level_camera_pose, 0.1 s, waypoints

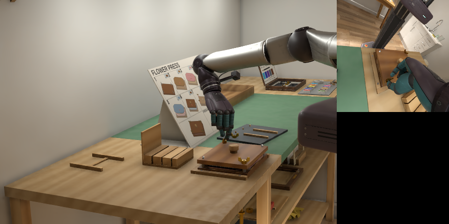R 163 436 1597, 0 100 0, 35 0 -93, 7, tips 15 31 124, 16 62 126, 6 44 74, -9 40 66, -21 39 59. Base. Camera 505, -1 22 98, 100 4 0
R541609649500600500535500407007t500500500i500500500m500500500r500500500l500500500 B500500500

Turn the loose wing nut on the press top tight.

R541613650500600500517500402001t500502500i501494500r500500499
